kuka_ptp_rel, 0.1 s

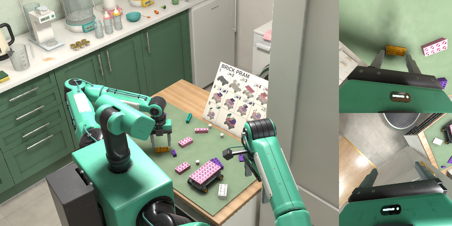R joints 133 65 -92 125 -52 108 -96, 364 -292 352, 0 0 -100, 30 96 0, 110. L joints 108 81 -117 128 87 -81 -76, 415 386 51, -1 -1 -100, 84 -55 0, 63. Torso joints 645. Base. Camera -309 -966 1314, 41 70 -58, 83 -55 -8

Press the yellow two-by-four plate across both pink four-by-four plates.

L: PTP_REL {A1 -0.03, A2 -0.06, A3 0.01, A4 0.02, A5 0.00, A6 0.02, A7 0.09}
